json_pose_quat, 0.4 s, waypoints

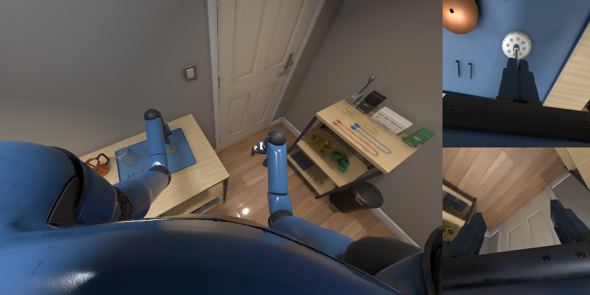R 516 -139 1035, 20 4 -98, -9 100 2, 94. L 529 432 984, 0 0 -100, 64 -77 0, 4. Base. Camera 95 11 1749, 51 9 -86, 18 -98 0
{"right": {"position": [0.516, -0.139, 1.035], "rotation": [0.102, -0.042, 0.994, 0.015], "gripper": 0.094}, "left": {"position": [0.529, 0.432, 0.984], "rotation": [0.000, -0.940, -0.341, -0.001], "gripper": 0.004}, "base": [0.000, 0.000, 0.000]}

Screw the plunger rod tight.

{"right": {"position": [0.517, -0.139, 1.034]}, "left": {"position": [0.530, 0.432, 0.980], "gripper": 0.015}}
